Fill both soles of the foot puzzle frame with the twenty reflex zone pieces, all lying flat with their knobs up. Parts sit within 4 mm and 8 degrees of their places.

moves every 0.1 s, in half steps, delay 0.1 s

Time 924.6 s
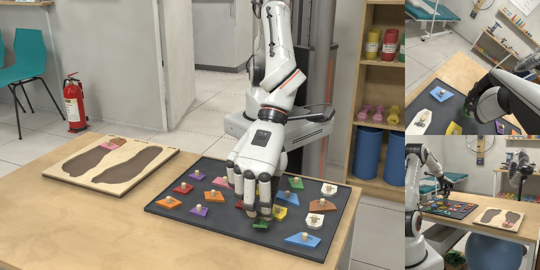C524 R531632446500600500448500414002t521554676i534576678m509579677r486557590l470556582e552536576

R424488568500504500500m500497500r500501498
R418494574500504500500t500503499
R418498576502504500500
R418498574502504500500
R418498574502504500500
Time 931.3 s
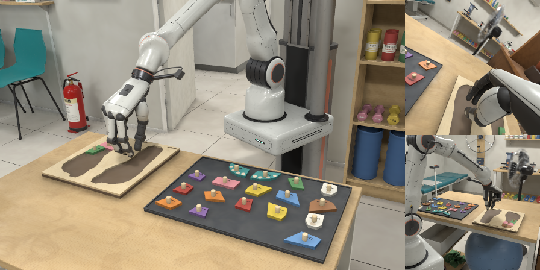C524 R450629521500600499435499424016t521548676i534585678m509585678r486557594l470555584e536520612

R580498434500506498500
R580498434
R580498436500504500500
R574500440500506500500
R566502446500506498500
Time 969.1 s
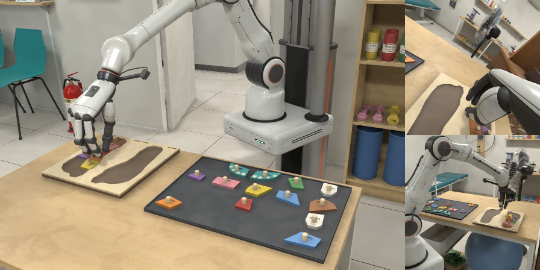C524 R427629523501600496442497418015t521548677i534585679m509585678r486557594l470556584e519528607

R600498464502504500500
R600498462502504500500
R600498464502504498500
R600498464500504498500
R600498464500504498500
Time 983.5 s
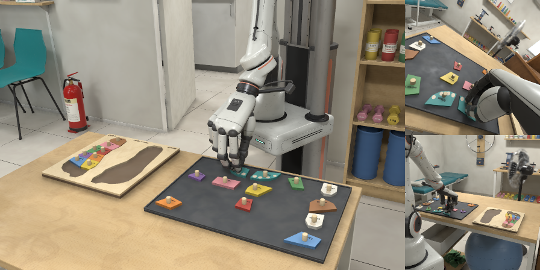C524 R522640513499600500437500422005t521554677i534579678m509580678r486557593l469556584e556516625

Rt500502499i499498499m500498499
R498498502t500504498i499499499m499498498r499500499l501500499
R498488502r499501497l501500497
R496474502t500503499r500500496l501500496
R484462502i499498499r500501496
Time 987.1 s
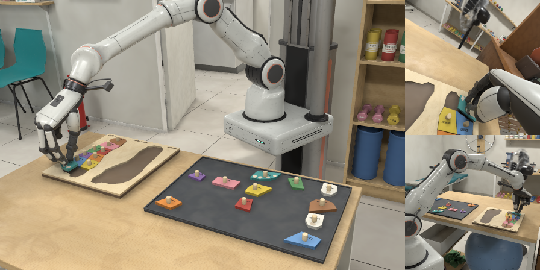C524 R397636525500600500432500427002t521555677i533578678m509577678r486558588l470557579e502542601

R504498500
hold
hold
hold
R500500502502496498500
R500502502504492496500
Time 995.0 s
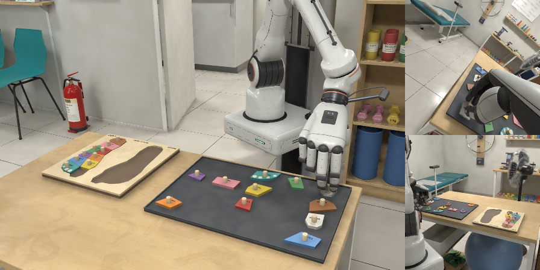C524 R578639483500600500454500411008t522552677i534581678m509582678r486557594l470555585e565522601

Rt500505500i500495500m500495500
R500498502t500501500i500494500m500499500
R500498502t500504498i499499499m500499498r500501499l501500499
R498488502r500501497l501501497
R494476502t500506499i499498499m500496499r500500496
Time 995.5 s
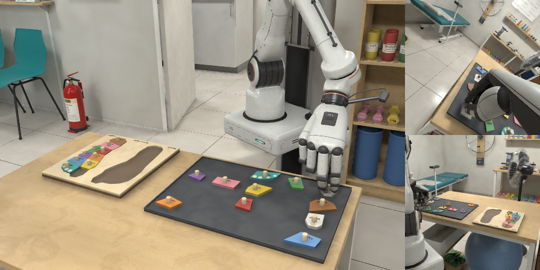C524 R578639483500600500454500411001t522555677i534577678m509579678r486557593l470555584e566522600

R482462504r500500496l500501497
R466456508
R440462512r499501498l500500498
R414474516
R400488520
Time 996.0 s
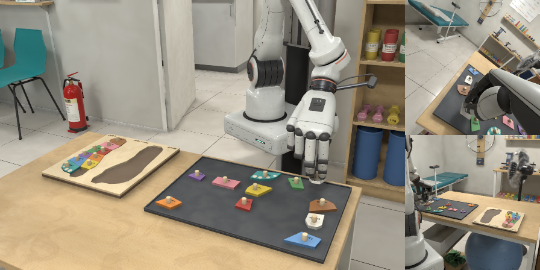C524 R568630485500600500454500411001t521555678i534577679m509578679r486558588l470556580e562520607

R394494522
R392498522
R392498522
R392498522500502502500
R390498522
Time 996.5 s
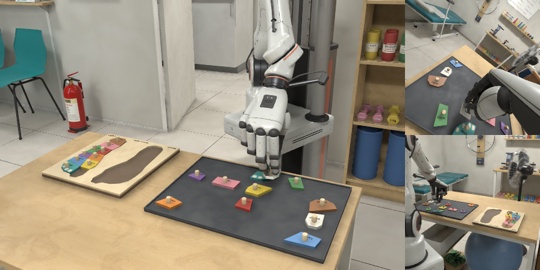C524 R540629490501600500454500411001t521555678i534577679m509578679r486558588l470556580e556518614

R390498522
R390498522
R390498522
R390498522
R392498522
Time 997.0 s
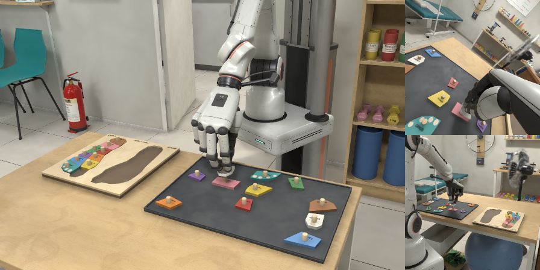C524 R510629496501600500454500411001t521555678i534577679m509578679r486558588l470556580e552518614

R392496522
R392496524
R392498524
R392500524500502504500
R390498524
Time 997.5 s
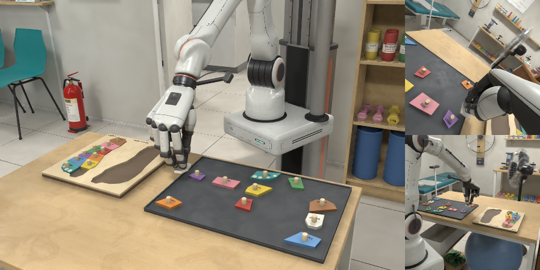C524 R480629501501600500454500411001t522556678i534577679m509578679r486558588l469556580e544519611

R394498522
R394498522
R394498524
R392498524
R392498522
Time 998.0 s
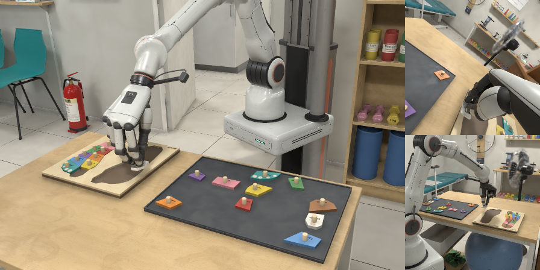C524 R451629507500600500453500412001t522556678i534577679m509578679r486558588l469556580e531524605

R396498522
R396498522
R396498522
R402502522
R414506520
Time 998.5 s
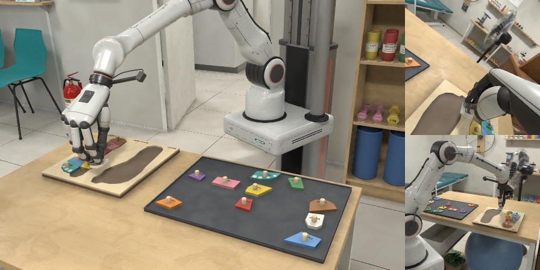C524 R422629513500600500453501412001t521556678i534577679m509578679r486558588l469556580e515533601

R432516514498502502500
R454524510
R474524506
R490520502
R498510500
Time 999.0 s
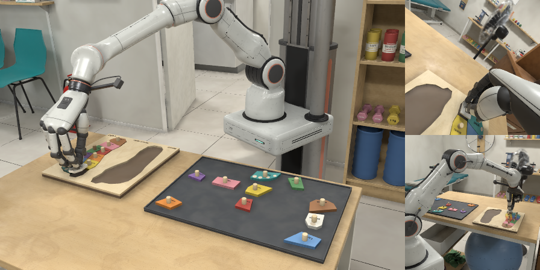C524 R407635515501600500453500412001t521556678i534577679m509578679r486558588l469556580e503542599

hold
R502498502
hold
hold
R504498500504502502500
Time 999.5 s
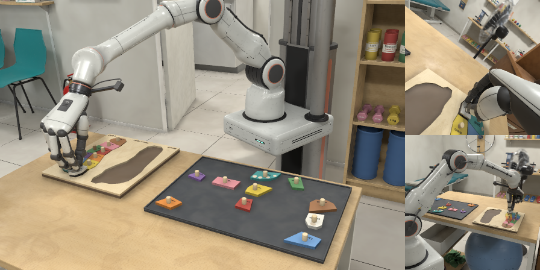C524 R407636515500600500453499412001t521556678i534577679m509578679r486558588l469556580e503542599

R504500500508504502500
R504504498
R500510500502502500500
R500510502500502500500
R500508502
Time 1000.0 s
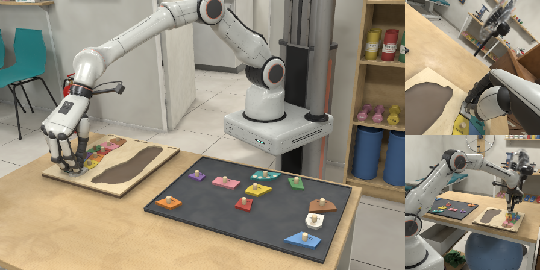C524 R407638515499600503451503413001t521556678i534577679m509578679r486558588l469556580e504542597

R502502502
hold
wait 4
R502498502
R504498502
hold
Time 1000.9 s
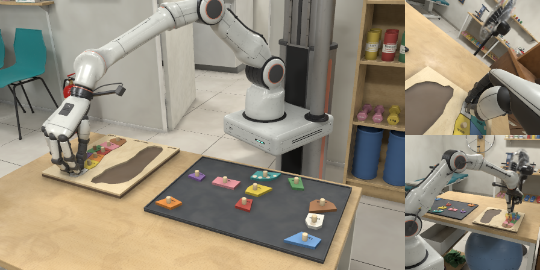C524 R408639515499600503450502413001t521555678i534577679m509578679r486558588l469556580e504542597

hold
hold
Rt500504498i500498499m500497499
Rt500500499i500502499m500501499r500500502l501500502
Rt500496499i500508500m500504499r500500503l500500502
Rt500494499m500505499l500500502
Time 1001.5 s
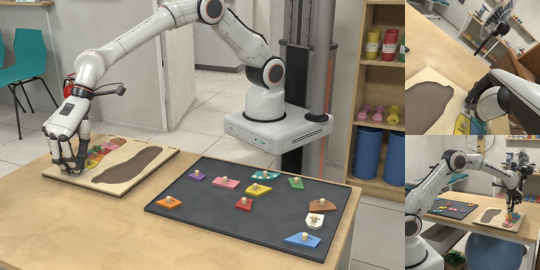C524 R408639515499600503450502413002t522555677i534578678m509579678r486558589l470556581e504542597

Ri500505500m500505500r500500503l500500503
Rt500497500i500501500m500502500r500500503
R500492502i500499500
R500482502r500499501l501499501
R510470498t500499500i500501500m500501500
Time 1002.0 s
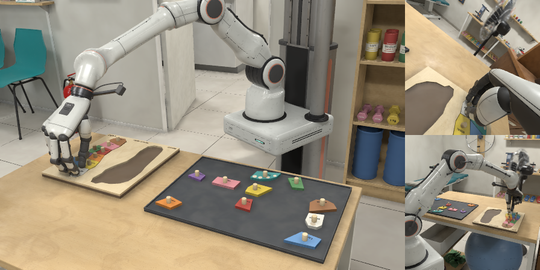C524 R408638515499600503450502413014t521549676i534584678m509584678r486558593l469556584e504542597

R524460494
R544460488
R570470480500498500500m500501500
R590484474500496500500
R598494472500496498500
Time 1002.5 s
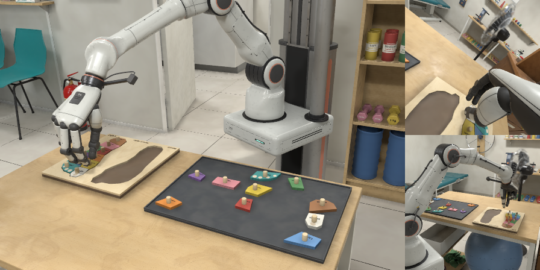C524 R420630512499600503451502413016t521548676i534585678m509585678r486557594l470555585e511536599

R602498472500496498500
R602498470
R602498470500498498500
R602498472500496498500
R600498472
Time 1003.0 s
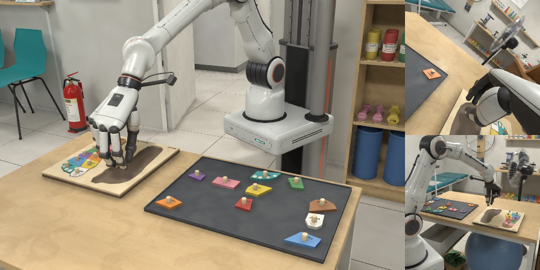C524 R448630503499600502453502412016t521548676i534585678m509585678r486557594l470555585e526527601

R600498472498496498500
R602498472
R602498472500496498500
R602498470500496498500
R602498472500496498500
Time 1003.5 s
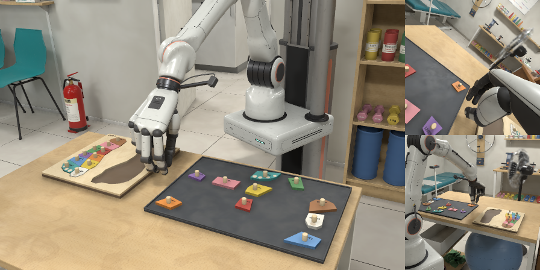C524 R475630495499600502456501410016t521548676i534585678m509585678r486557594l470555585e538523604

R600498472500496498500
R602496472498496498500
R604498472
R602498472500496498500
R602498472500496498500
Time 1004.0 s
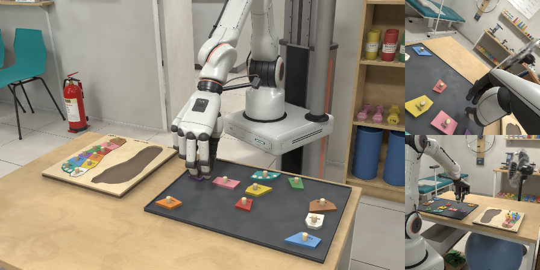C524 R503629487499600501459501409016t521548676i534585678m509585678r486557594l470555585e546521605

R602498472498496498500
R602498472
R600500472500496498500
R602498472
R602498472498496498500
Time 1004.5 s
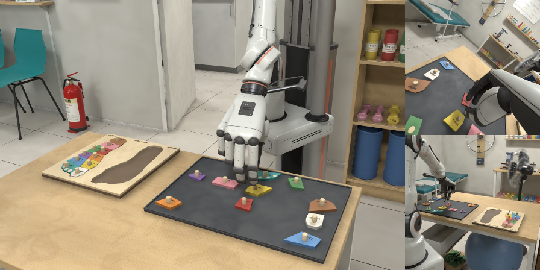C524 R531629478499600501462500408016t521548676i534585678m509585678r486557594l470555585e552521603

R602498472498496498500
R602498472
R598500474500496498500
R588502476498496498500
R574508480498496498500
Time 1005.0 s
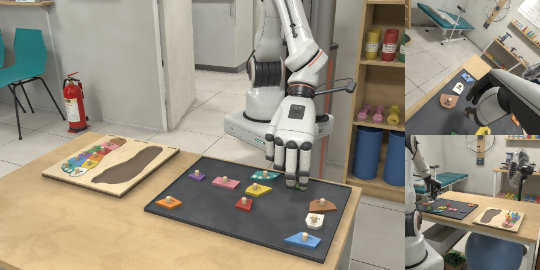C524 R558630470499600501464500407016t521548676i534585678m509585678r486557594l470555585e559523598

R558512484
R540516490
R522518496
R510514500
hold
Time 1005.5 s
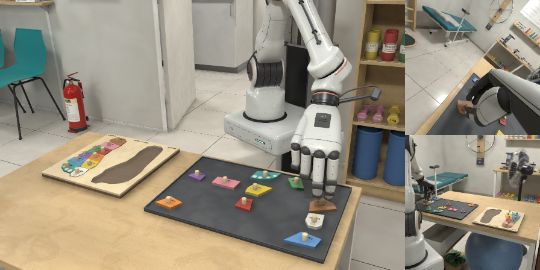C524 R570634466499600500465500406016t521548676i534585678m509585678r486557594l470555585e563525592

hold
hold
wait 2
R498498500
hold
R498498502
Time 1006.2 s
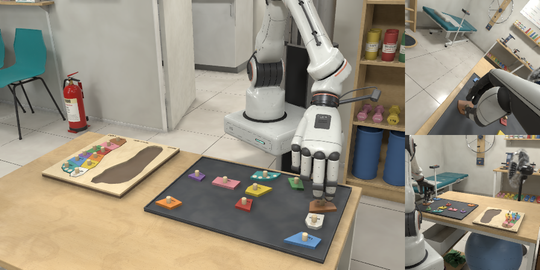C524 R570634466500600500465500406016t521548676i534585678m509585678r486557594l470555585e563525592

hold
hold
R498512502
R498524502t500502500i500497500m500498500
R500526504t500504500i500494500m500495500
R500518502i500494500
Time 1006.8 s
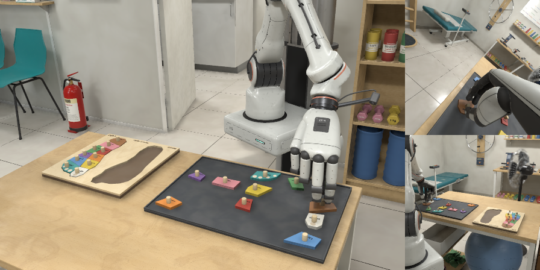C524 R570637466500600500465500406015t521548676i534584678m509585678r486557594l470555585e563526591

R500508502t500504500i500494499m500495500
Rt500503500i500494499m500495500
Rt500503500i500495500m500495500
R500496502t500499500i500501500m500499500
R498486502t500503499i499501500m500500499r500500498l500500499
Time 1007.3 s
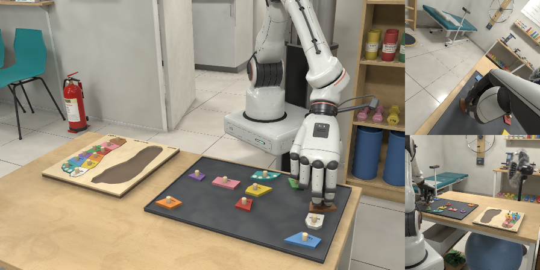C524 R570640467500600500465500406002t521553677i534575678m509577678r486557594l470555585e563526590

R496474504r500501496l500501497
R486460512t500504499i499498499m500498499l501501497
R474456522500502500500i500497499r500501497l501501497
R452462538500506500500r500501497l501500498
R430476554500506500500l500500498
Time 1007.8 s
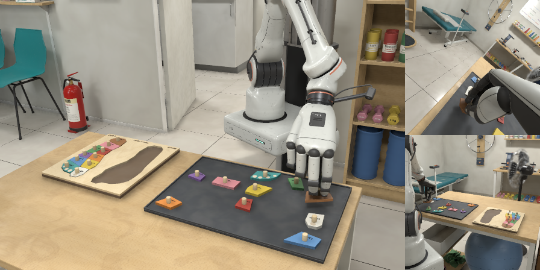C524 R567632469500600499465499406002t522554676i533576678m509578678r486558590l470556581e562524595

R418488564500506500500
R414496568502508500500
R412498568502508500500
R410498568502506500500
R410498568502506502500
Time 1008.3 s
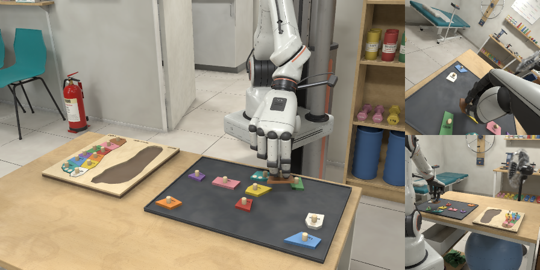C524 R545629485500600499459499409002t522554676i534576678m509578678r486558588l469556579e557518611

R412500570502508502500
R412500570502508502500
R410498570502508502500
R412498568502508502500
R412498568502508502500
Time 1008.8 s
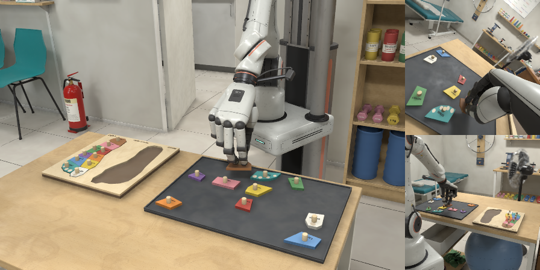C524 R521629504500600499453499412002t522554676i534576678m509578678r486558588l469556579e555516624

R410498568502506502500
R410498570502506502500
R410498570502508502500
R410498568500508502500
R410500570502508502500
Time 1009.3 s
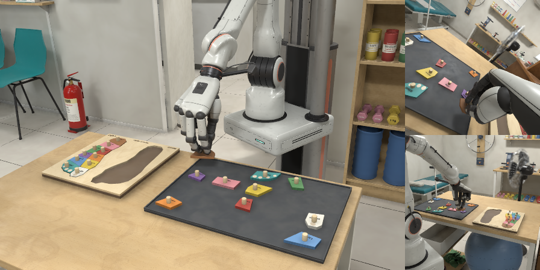C524 R497629522500600499447499415002t522554676i534576678m509578678r486558588l469556579e558516632

R410500570502508502500
R410498570502506502500
R410500568502506502500
R418504562502508502500
R428510556502508502500
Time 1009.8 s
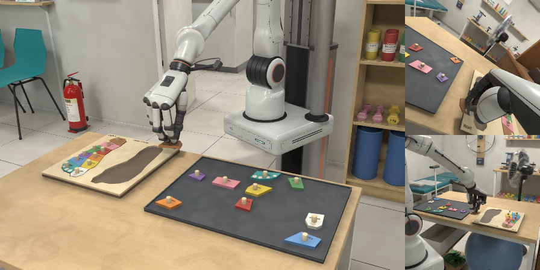C524 R473629541500600499442499418002t522554676i534576678m509578678r486558588l469556579e557516631

R444516544502506502500
R458524534
R476528520502502502500
R490524510
R498514504
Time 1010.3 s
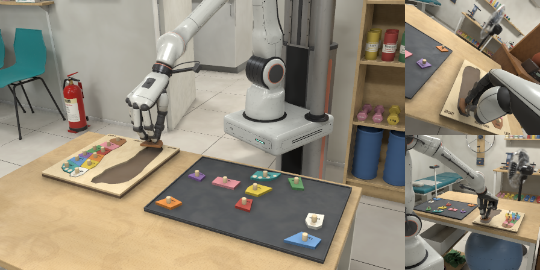C524 R459634551500600499438499421002t522554676i534576678m509578678r486558588l469556579e551516627

hold
hold
hold
hold
R502498500
hold
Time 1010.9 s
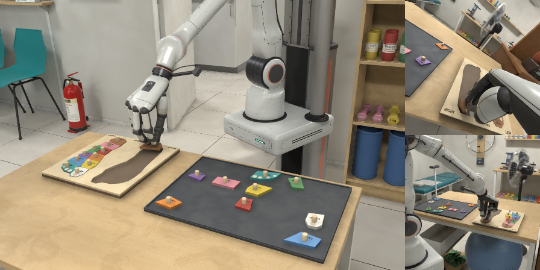C524 R459636552499600500438499421002t522554676i534576678m509578678r486558588l469556579e550516627

R502500500
R502500500
hold
hold
R500500502498498498500
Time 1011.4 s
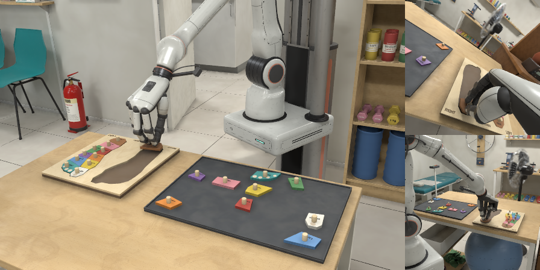C524 R459636552499600500438499421002t522554676i534576678m509578678r486558588l469556579e550516627

R498502502494494496500
R498508500
R500510502
R502508502
R500506504
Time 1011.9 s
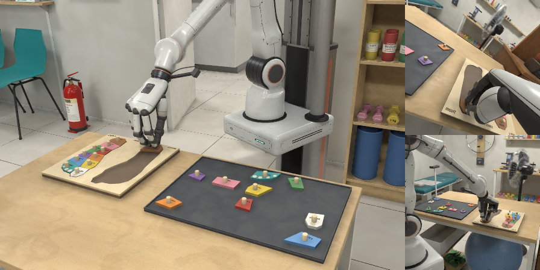C524 R459638552501600497441499420002t522554676i534576678m509578678r486558588l469556579e548517626

hold
hold
hold
Rt500502500i500499500m500499500
Rt501500500i500500501m500499500
Rt500499500i500501500m500501500
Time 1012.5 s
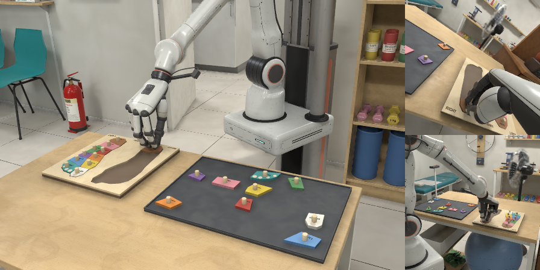C524 R459639552501600497440498420002t522554676i534576678m509578678r486558588l469556579e548517626

Rt500498500i500502500m500502500
Rt500498500i500504500m500503500
Rt500497500i500503500m500503500
Ri500505500m500504500r500500502l500500501
Rt500499500r500500503l500500502
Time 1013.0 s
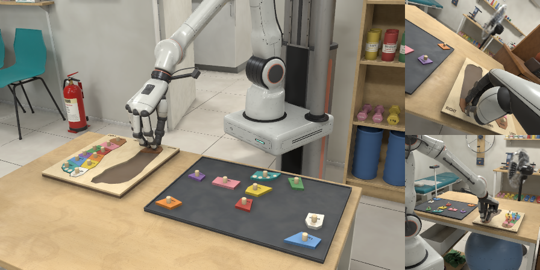C524 R459639552501600497440498420008t522551677i534579678m509581678r486558588l469556579e548517626

Rr500499504l501499503
Rr500500503l500500502
R502494500r500500503l500500502
R502482500r500499502l501500502
R506470494t500498500i500502500m500502500
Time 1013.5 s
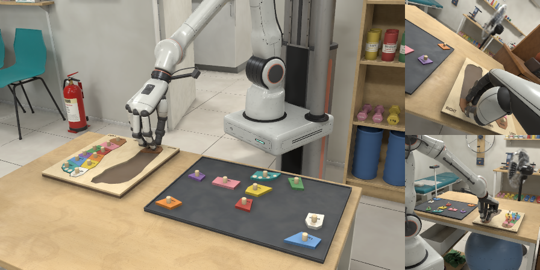C524 R459638552501600497440498420013t522550677i534583678m509584678r486558592l469556583e548517626

R516460484
R534464468500502500500m500501500
R554474450
R566486434502502500500
R572494426
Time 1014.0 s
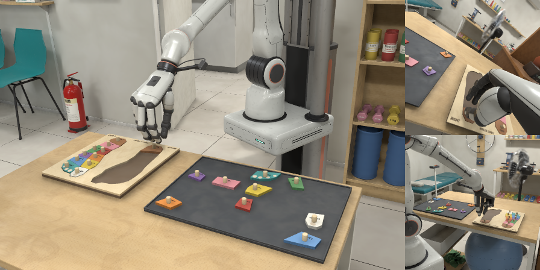C524 R467630545501600497439498420016t522548677i534585678m509585678r486557594l470556584e554516629

R576498424500502500500
R576498424500504500500
R576498424
R576500424498502498500
R578500424498504498500
